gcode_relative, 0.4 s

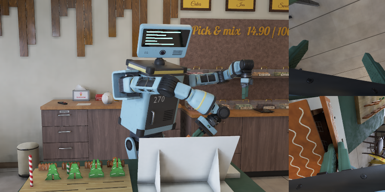R 448 -145 970, -41 -58 -70, -40 -58 71, 7. L 415 431 1151, 0 -1 -100, -35 94 0, 110. Base. Camera 1323 -1241 1367, -75 65 -12, 66 76 0

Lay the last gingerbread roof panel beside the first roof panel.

T1 G91 G1 X0.7 Y0.9 Z-1.0 A0.0 B0.0 C0.0 S12.7
